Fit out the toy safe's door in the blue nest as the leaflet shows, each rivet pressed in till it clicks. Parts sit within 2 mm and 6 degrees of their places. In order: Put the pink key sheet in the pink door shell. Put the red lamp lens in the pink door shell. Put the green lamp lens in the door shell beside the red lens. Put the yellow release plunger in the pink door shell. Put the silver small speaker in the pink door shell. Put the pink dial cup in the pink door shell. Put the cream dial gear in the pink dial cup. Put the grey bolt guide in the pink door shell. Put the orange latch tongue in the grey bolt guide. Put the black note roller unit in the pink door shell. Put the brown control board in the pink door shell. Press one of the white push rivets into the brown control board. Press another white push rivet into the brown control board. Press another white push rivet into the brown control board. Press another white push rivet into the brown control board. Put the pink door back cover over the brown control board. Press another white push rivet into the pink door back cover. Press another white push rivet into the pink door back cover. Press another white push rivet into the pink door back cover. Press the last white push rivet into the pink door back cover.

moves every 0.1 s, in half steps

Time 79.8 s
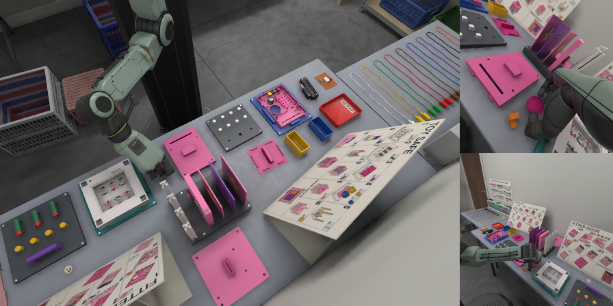C563 R447687334500600501578500438027t522525629i522588631m508552590r487549579e446635431

Rt500502499i500496499
Rt500501500i500495500
Rt500501500
Rt500505500i500495500
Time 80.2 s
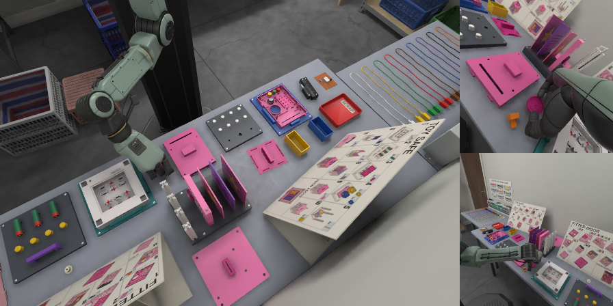C563 R447687334500600501578500438023t522526629i522584631m508552590r487549579e446635431

Rt500501500i500499500
Rt501503499i501497499m500500498r500500499
Rt501505498i501495498m500500496r500500496
Rt501506498i501494497
Rt500507498i501493497m500500496r500500496
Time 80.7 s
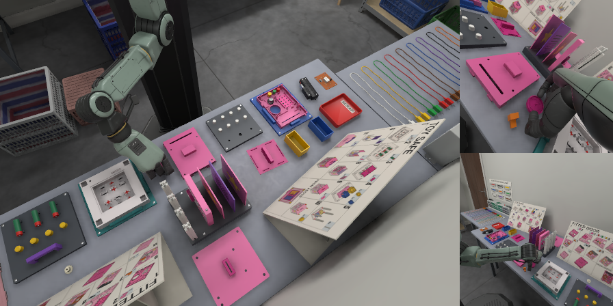C563 R447687334500600501578500438023t522527629i523584631m508552586r487549576e446635431

Rm500500496r500500497
Ri501492498r500500497
Rm500500496r500501497
R500494500
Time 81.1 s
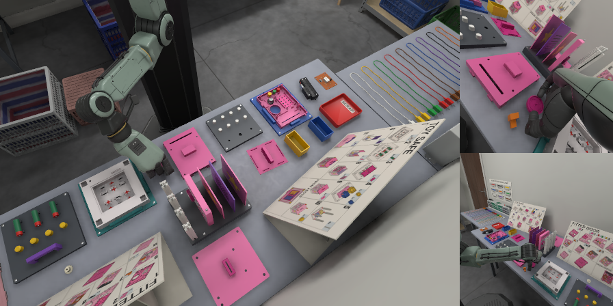C563 R447687334500600501578501438022t522527629i523584631m508553582r487549572e446635431

R500484500m501500496r500501497
R500468500
R500448500m500501497r500501497
R500428500
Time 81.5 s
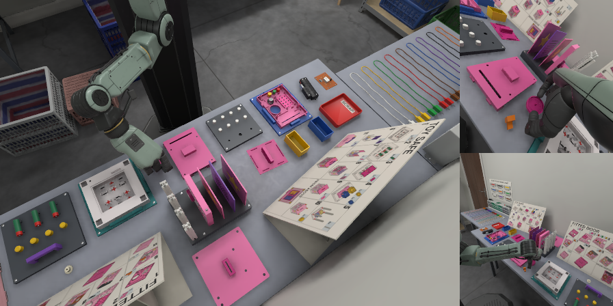C563 R447680334500600500578500438023t522527629i523584631m508553578r487550569e445635430

R500410500
R509404500
R525404502
R546420506
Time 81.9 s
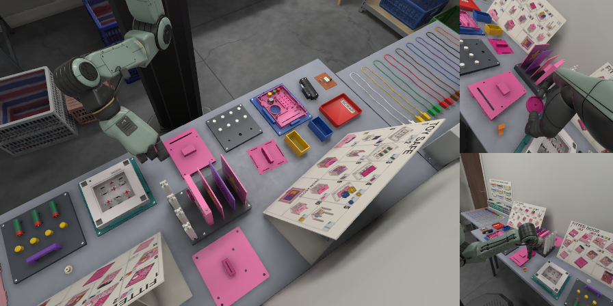C563 R449659335500600500578500438023t522527629i523584631m508554577r487551568e444635426

R573444511
R592468514
R599488515499498498500
R601500514
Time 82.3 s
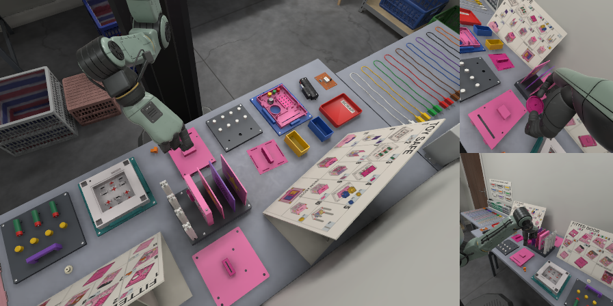C563 R468651337499600500579501438023t522527629i523584631m508554577r487551568e444635427

R601504514
R601504516
R600504519
R599504521
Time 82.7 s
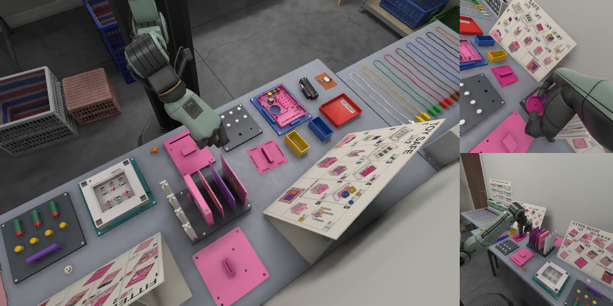C563 R490651340499600500579501438023t522527629i523584631m508554577r487551568e442635427

R598506528
R592506540
R586504551
R579504563
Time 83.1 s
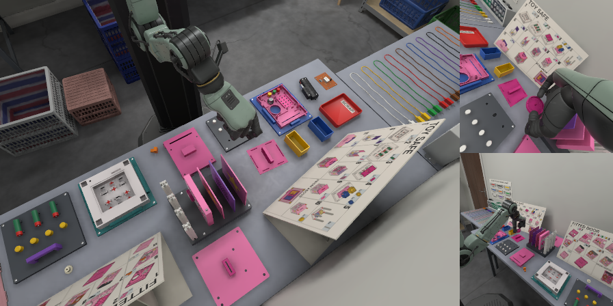C563 R511652348499600500579501438023t522527629i523584631m508554577r487551568e442635426

R570504574
R566504578
R565504581
R563506581
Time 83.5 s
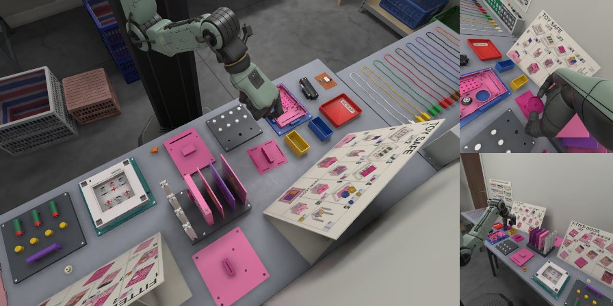C563 R527653365499600500578500438023t522527629i523584631m508554577r487551568e440635427

R562508580502498499500
R560516576
R557534573
R544558559
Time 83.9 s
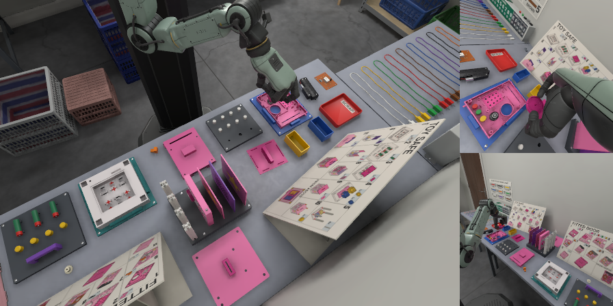C563 R541657382499600500579501438023t522527629i523584631m508554577r487551568e441635425

R529580540
R516586521
R505576506
R500556500
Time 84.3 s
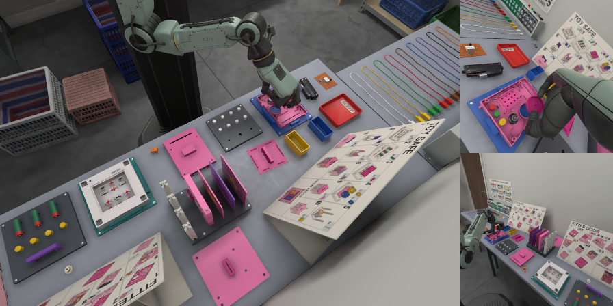C563 R545674388499600500579501439023t522527629i523584631m508554577r487551568e438635425

R497538499
R497522499
hold
hold
